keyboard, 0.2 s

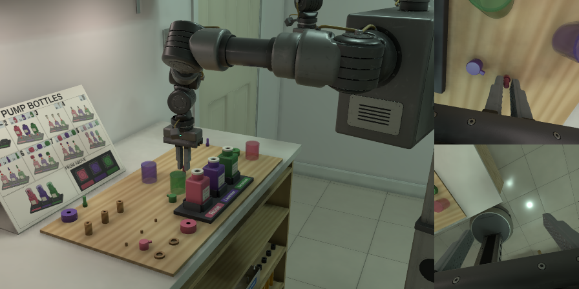R 309 296 1595, 0 100 0, 64 0 77, 110. L -100 555 1268, 0 100 0, -91 0 41, 12. Base. Camera 595, 0 36 93, 100 0 0

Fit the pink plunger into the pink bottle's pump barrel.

L> x12
